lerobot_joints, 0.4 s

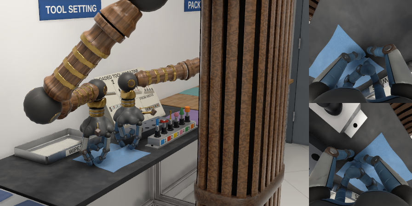R joints 66 51 -120 114 42 -86 -26, 470 -193 22, 0 -2 -100, 5 100 -2, 0, tips 0 -40 179, 10 0 179, 0 -26 113, -38 0 179. L joints 37 44 -107 105 41 -90 -17, 485 8 23, 1 3 -100, 5 100 3, 0, tips 0 40 179, 10 0 179, 0 26 113, -30 0 179. Torso joints 546. Base. Camera -569 1227 648, 52 -82 -24, -84 -54 0
{"right_j1.pos": 66.5, "right_j2.pos": 50.5, "right_j3.pos": -119.9, "right_j4.pos": 114.5, "right_j5.pos": 41.7, "right_j6.pos": -85.9, "right_j7.pos": -26.1, "right_grip.pos": 0, "right_thumb_x.pos": 0.0, "right_thumb_y.pos": -39.5, "right_thumb_z.pos": 179.0, "right_index_x.pos": 9.9, "right_index_y.pos": 0.1, "right_index_z.pos": 178.8, "right_middle_x.pos": -0.2, "right_middle_y.pos": -25.7, "right_middle_z.pos": 113.3, "right_ring_x.pos": -37.6, "right_ring_y.pos": -0.1, "right_ring_z.pos": 179.1, "left_j1.pos": 37.2, "left_j2.pos": 44.4, "left_j3.pos": -107.2, "left_j4.pos": 104.9, "left_j5.pos": 40.7, "left_j6.pos": -90.3, "left_j7.pos": -17.3, "left_grip.pos": 0, "left_thumb_x.pos": 0.0, "left_thumb_y.pos": 39.8, "left_thumb_z.pos": 179.3, "left_index_x.pos": 9.9, "left_index_y.pos": 0.3, "left_index_z.pos": 179.0, "left_middle_x.pos": 0.0, "left_middle_y.pos": 26.0, "left_middle_z.pos": 113.1, "left_ring_x.pos": -30.1, "left_ring_y.pos": -0.3, "left_ring_z.pos": 178.5, "t1.pos": 545.6, "forward.pos": 0.0, "left.pos": 0.0, "turn_left.pos": 0.0}

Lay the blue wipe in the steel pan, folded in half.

{"right_j1.pos": 66.0, "right_j2.pos": 50.4, "right_j3.pos": -119.4, "right_j4.pos": 113.6, "right_j5.pos": 42.9, "right_j6.pos": -86.3, "right_j7.pos": -26.7, "right_grip.pos": 0, "right_thumb_x.pos": 0.0, "right_thumb_y.pos": -39.5, "right_thumb_z.pos": 179.0, "right_index_x.pos": 10.2, "right_index_y.pos": 0.2, "right_index_z.pos": 179.0, "right_middle_x.pos": -0.2, "right_middle_y.pos": -25.8, "right_middle_z.pos": 113.2, "right_ring_x.pos": -37.5, "right_ring_y.pos": 0.0, "right_ring_z.pos": 179.1, "left_j1.pos": 36.7, "left_j2.pos": 44.2, "left_j3.pos": -106.3, "left_j4.pos": 103.6, "left_j5.pos": 42.3, "left_j6.pos": -90.4, "left_j7.pos": -18.3, "left_grip.pos": 0, "left_thumb_x.pos": 0.0, "left_thumb_y.pos": 39.7, "left_thumb_z.pos": 179.3, "left_index_x.pos": 9.7, "left_index_y.pos": 0.4, "left_index_z.pos": 178.8, "left_middle_x.pos": 0.0, "left_middle_y.pos": 25.9, "left_middle_z.pos": 112.8, "left_ring_x.pos": -30.1, "left_ring_y.pos": -0.3, "left_ring_z.pos": 178.5, "t1.pos": 545.6, "forward.pos": 0.0, "left.pos": 0.0, "turn_left.pos": 0.0}
